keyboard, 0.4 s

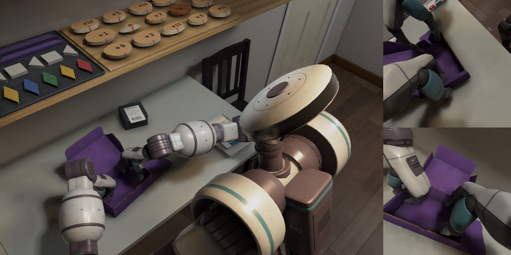R -164 1203 951, -7 99 -8, -78 0 63, 57, tips 22 18 153, 30 96 155, 6 96 154. L -271 1260 838, -17 97 -19, -58 -26 -77, 0, tips 22 -43 152, 25 -70 154, 9 -57 78. Base. Camera 2087, 5 69 72, 100 -7 0

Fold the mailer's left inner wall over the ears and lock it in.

R> d12 f21 s10 x2 thumb -1 -1 0 index 0 2 0 middle 0 3 0 L> index 0 -1 0
